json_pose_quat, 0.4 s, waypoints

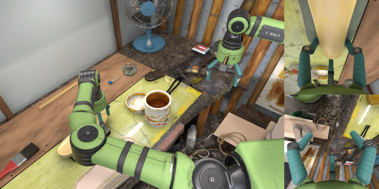R 476 26 201, 0 0 -100, 0 100 0, 102. L 458 524 36, 0 0 -100, 26 97 0, 74. Camera -149 359 754, 72 -2 -70, -7 -100 -5
{"right": {"position": [0.476, 0.026, 0.201], "rotation": [0.000, 0.000, 1.000, 0.000], "gripper": 0.102}, "left": {"position": [0.458, 0.524, 0.036], "rotation": [0.002, 0.129, 0.992, 0.001], "gripper": 0.074}}

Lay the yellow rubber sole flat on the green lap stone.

{"right": {"position": [0.477, 0.026, 0.200]}, "left": {"position": [0.458, 0.525, 0.034], "rotation": [0.002, 0.130, 0.991, 0.002], "gripper": 0.100}}
